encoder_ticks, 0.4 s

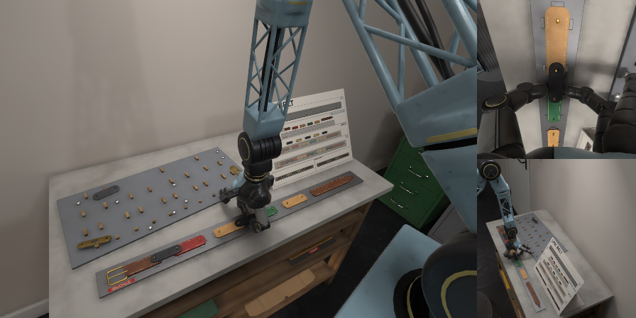R joints 11 42 -2 133 4 2 -3, 512 -111 19, 4 -3 -100, 97 -22 5, 29, tips 0 -27 158, 30 123 159, 0 25 160, -30 123 158. Torso joints 551. Camera 161 298 633, 57 -57 -59, -67 -74 6
2178,2530,2027,3558,2088,2072,2011,29,0,-27,158,30,123,159,0,25,160,-30,123,158,551

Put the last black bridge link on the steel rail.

2172,2509,2024,3561,2089,2089,2013,29,0,-27,158,30,124,157,0,25,160,-30,124,158,551
